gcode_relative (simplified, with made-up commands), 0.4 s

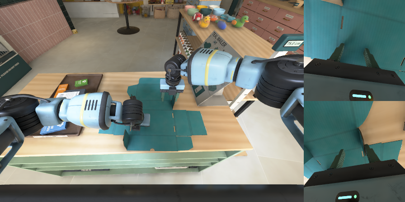R 599 -94 70, 0 1 -100, -2 -100 -1, 60. L 473 63 17, 28 -1 -96, -5 -100 0, 60. Base. Head 0 50. Camera 195 0 538, 64 0 -77, 0 -100 0

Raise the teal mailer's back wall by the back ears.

T1 G91 G1 X6.0 Y-18.1 Z-17.5 A0.0 B7.7 C0.0 S3.3
